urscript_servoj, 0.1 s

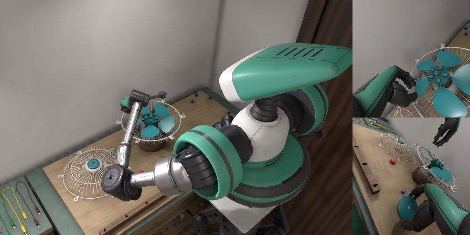R joints -3 43 -41 132 11 -63 30, 306 -80 93, 0 1 -100, 88 47 1, 61, tips 15 9 125, 24 84 125, 6 84 125, -10 40 58, -22 41 53. L joints 46 31 -48 101 31 -74 33, 544 85 230, 7 1 -100, -96 27 -6, 13, tips 16 -33 124, 24 -61 126, 6 -61 125, -10 -41 66, -21 -40 59. Torso joints 398. Base. Camera -349 637 1159, 56 -49 -67, -64 -77 4
servoj([-0.0609, 0.7473, -0.7110, 2.2987, 0.1908, -1.1003, 0.5199]) # right
rq_move(94) # right
set_thumb([0.015, 0.009, 0.125]) # right
set_index([0.024, 0.084, 0.125]) # right
set_middle([0.006, 0.084, 0.125]) # right
set_ring([-0.010, 0.040, 0.058]) # right
set_little([-0.022, 0.041, 0.053]) # right
servoj([0.7979, 0.5466, -0.8411, 1.7653, 0.5460, -1.3001, 0.5744]) # left
rq_move(219) # left
set_thumb([0.016, -0.033, 0.124]) # left
set_index([0.024, -0.061, 0.126]) # left
set_middle([0.006, -0.061, 0.125]) # left
set_ring([-0.010, -0.041, 0.066]) # left
set_little([-0.021, -0.040, 0.059]) # left
set_torso([0.398])
set_base([0.000, 0.000, 0.0000])

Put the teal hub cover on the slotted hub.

servoj([0.0160, 0.7268, -0.6743, 2.3901, 0.2618, -1.2631, 0.5200]) # right
rq_move(134) # right
set_thumb([0.016, 0.030, 0.123]) # right
set_index([0.023, 0.073, 0.124]) # right
set_middle([0.006, 0.074, 0.123]) # right
set_ring([-0.010, 0.041, 0.057]) # right
set_little([-0.021, 0.041, 0.053]) # right
servoj([0.7713, 0.7019, -0.7630, 1.7790, 0.7935, -1.2133, 0.3142]) # left
rq_move(218) # left
set_thumb([0.015, -0.033, 0.124]) # left
set_base([0.000, 0.000, -0.0003])
